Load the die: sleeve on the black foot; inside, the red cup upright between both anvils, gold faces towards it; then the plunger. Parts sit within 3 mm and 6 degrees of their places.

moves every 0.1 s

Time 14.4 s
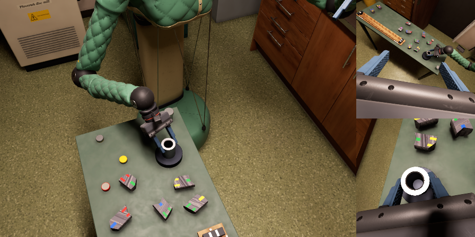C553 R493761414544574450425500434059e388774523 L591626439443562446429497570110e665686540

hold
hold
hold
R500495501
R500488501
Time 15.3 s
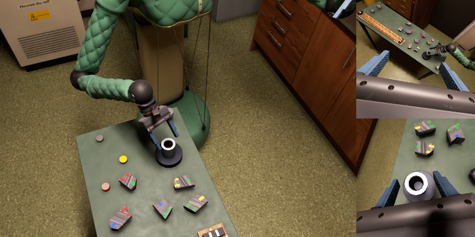C553 R491752414544574450425499434074e388773518 L592626439443562446429497570110e665686540

R466491499500503499500e483493509
R455499498499503500500e476491519
R449507498499503500500e475492526
R447512498499504500500
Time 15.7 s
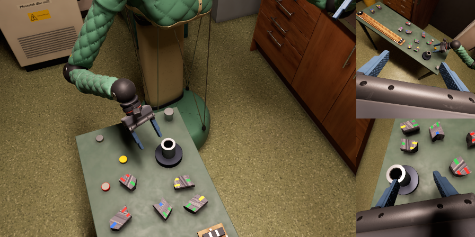C553 R473751413543574448423500437074e378769527 L591626440443562446429497570110e665686540

R449515497499505500500
R451517496499504500500
R458519497500503500500
R468520497500503500500
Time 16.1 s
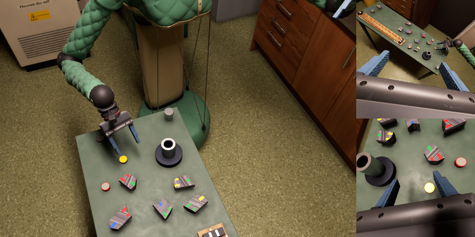C553 R455758411540573445420500441074e369766541 L592626440443562446429497570110e665686540

R479519497
R490516498
R497509500
R500503501
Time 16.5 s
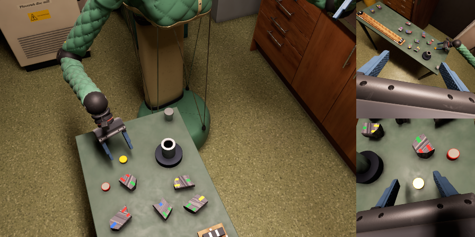C553 R447766410539573444418500442074e369765546 L592626439443562446429497570110e665687540

hold
hold
hold
R501504499499501500480
R502511498
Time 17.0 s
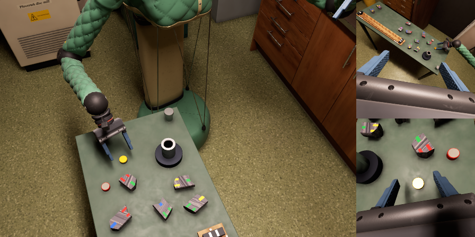C553 R447767409539573444418500443074e369766547 L591626439443562446429497570110e665686540

R502517499
R502518500
R501514500
R500509501
